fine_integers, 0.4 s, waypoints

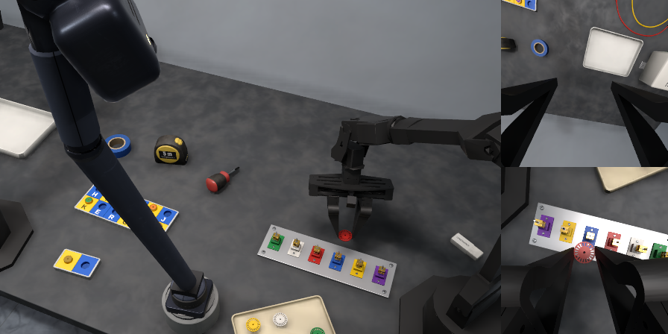R 185 -252 869, -39 -5 -92, -14 99 0, 25. L 397 470 1094, -3 0 -100, 0 100 0, 66. Camera -452 -210 1686, 68 15 -72, 21 -98 0
18541,-25242,86935,1864,-27335,379,2460,39739,46991,109386,32,-31122,-60,6600

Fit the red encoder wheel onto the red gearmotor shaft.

18148,-24127,86914,-3735,-27424,-722,2000,39725,47001,109369,35,-31122,-52,6600
